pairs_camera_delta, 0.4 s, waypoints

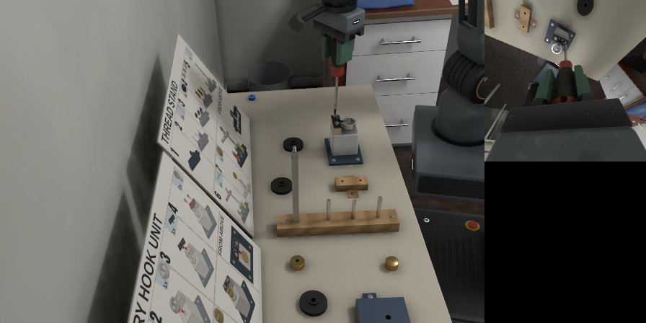R 202 -230 1121, 7 78 62, -59 -47 66, 32. Base. Camera 807, -8 -77 -63

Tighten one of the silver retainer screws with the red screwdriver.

position x=+0 y=-2 z=-1 rotation rx=-3.2 ry=-33.9 rz=-27.3 grip=-10 | base forward=+0 left=+0 turn_left=+0.0
